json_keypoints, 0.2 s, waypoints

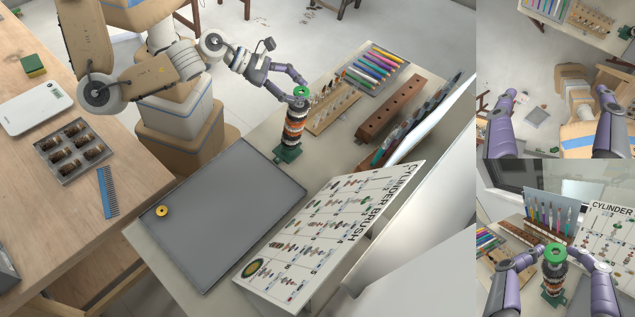R 560 -245 264, 92 14 -37, 15 -99 0, 34, tips 0 -26 146, 0 25 146. L 421 213 479, 0 0 -100, 0 -100 0, 126, tips 0 75 146, 0 -74 147. Base. Camera 622 -822 804, -20 51 -83, 93 37 1
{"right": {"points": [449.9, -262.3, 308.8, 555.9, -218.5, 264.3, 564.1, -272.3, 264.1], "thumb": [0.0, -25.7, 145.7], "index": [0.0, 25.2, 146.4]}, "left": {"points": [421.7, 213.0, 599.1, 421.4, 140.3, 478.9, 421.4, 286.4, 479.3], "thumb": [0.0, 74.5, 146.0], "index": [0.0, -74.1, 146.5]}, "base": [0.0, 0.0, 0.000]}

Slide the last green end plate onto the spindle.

{"right": {"points": [448.9, -262.8, 308.5, 556.1, -226.6, 263.9, 562.0, -265.6, 263.8], "thumb": [0.0, -17.9, 143.6], "index": [0.0, 11.8, 142.5]}, "left": {"points": [421.3, 213.1, 599.2, 421.1, 140.2, 479.1, 421.1, 286.3, 479.3]}, "base": [0.1, 0.0, 0.000]}
